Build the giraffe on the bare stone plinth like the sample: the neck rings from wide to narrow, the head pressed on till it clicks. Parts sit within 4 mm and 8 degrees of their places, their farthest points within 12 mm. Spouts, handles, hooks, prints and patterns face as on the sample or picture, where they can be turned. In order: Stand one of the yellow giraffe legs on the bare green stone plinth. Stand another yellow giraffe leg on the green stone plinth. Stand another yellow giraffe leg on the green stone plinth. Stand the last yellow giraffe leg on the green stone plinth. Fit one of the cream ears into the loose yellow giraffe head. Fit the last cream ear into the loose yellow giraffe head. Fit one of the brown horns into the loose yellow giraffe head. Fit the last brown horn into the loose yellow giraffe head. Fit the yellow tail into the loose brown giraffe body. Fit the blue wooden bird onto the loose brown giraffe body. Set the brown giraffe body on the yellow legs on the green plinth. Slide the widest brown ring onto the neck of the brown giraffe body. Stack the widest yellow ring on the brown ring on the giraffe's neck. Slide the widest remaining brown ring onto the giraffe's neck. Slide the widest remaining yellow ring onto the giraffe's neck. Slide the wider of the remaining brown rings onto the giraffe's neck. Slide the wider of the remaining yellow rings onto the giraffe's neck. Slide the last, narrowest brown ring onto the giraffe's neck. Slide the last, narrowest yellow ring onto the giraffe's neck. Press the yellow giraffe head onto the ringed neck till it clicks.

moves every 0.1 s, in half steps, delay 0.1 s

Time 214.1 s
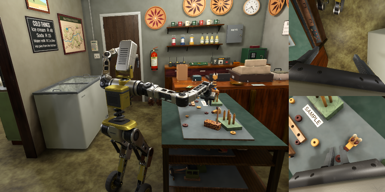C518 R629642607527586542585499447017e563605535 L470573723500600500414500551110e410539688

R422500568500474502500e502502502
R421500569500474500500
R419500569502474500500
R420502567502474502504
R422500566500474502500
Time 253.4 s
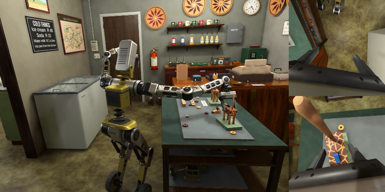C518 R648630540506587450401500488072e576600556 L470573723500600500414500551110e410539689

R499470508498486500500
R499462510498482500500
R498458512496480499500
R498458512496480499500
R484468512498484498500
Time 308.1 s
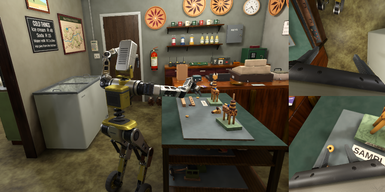C518 R638649695553579531551500414050e573613616 L470573723500600500414500551110e410539689

R499508520
R503504508
R504502503
R500500502
hold
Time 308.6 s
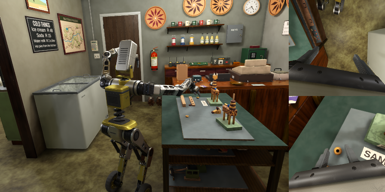C518 R638651699553579532552500414050e571612620 L470573723500600500414500551110e410539689

hold
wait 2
R500508500
R500516500
R498524500
R496528499
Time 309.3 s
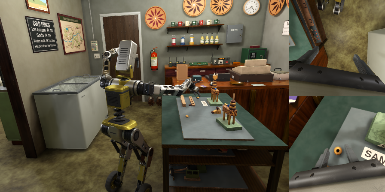C518 R638653699553579532552500414050e571614620 L470573723500600500414500551110e410539689

R498526500
R500518500
R500508500
R500502500500498500500
R500500500500498500473
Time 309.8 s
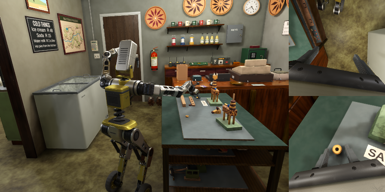C518 R637658699553579532552500414050e570615620 L470573723500600500414500551110e410539689

hold
hold
hold
R500498500
R500488500
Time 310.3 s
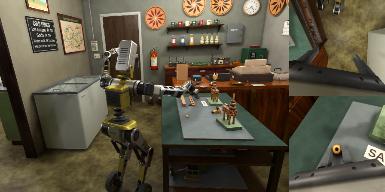C518 R637658699553579532552500415028e570616620 L470573723500600500414500551110e410539689

R500476498
R500466488500502500500
R502462474
R504462446500506502500
R503466420500508502500
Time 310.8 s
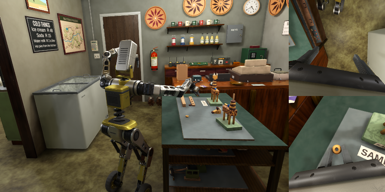C518 R637649693553579531550500414028e575614612 L470573723500600500414500551110e410539689

R504466404500510500500
R503464397500510500500
R503462395500510502500
R505462394500510502500
R505464394500510500500
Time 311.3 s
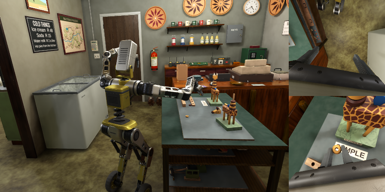C518 R638639665556579526542500409028e581612586 L470573723500600500414500551110e410539689

R505464396500510500500
R505462396500510502500
R503462395500510502500
R503462395500510500500
R505462396500510500500
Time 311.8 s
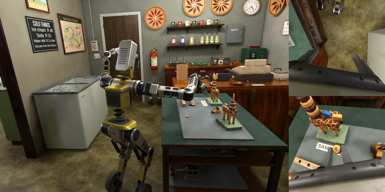C518 R640628636558578521533500406028e578603561 L470573723500600500414500551110e410539689

R505462398498510502500
R505462398498510502500
R505462398500510500500
R505462396500510500500
R503462395500510500500e454462443
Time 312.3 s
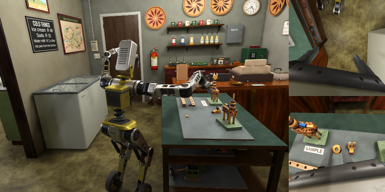C518 R641618608560579515524500403028e568589541 L470573723500600500414500551110e410539689

R503462397500510500500
R505462398500510500500
R505462396500510500500
R505462396500510500500
R505462396500512500500
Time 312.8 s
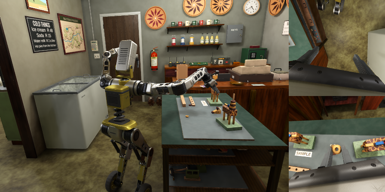C518 R642607579561579510515500401028e555582529 L470573723500600500414500551110e410539689

R505462396498512502500
R503462395498510502500e471496480
R503462397500510500500e474500482
R505464398500510500500e478496487
R505466408500510500500e483496491
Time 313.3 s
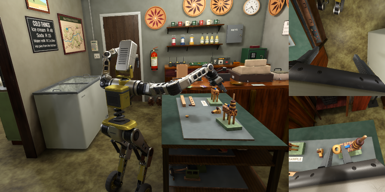C518 R643597550561579503505500400028e547580524 L470573723500600500414500551110e410539689

R503470420500508500500
R502478446498506500500
R501488468498504500500
R502494484
R501498492
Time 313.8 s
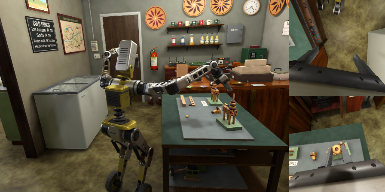C518 R643592537561579500500500400028e546579523 L470573723500600500414500551110e410539689

hold
hold
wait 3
R509502495
R520506491
R526514486
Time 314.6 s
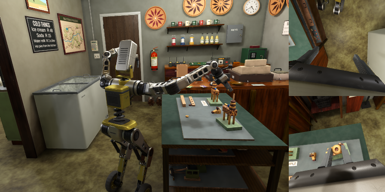C518 R645592536561579500501500400028e547579524 L470573723500600500414500551110e410539689

R528518486
R518516490
R507516497
R500520500
R500530500
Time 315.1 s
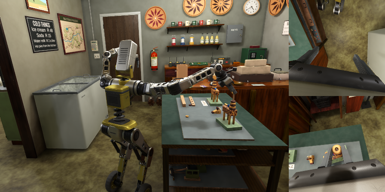C518 R649597534561579500500500400028e549580525 L470573723500600500414500551110e410539689

R500544500
R500550500
R498538500
R498522500
R500510500
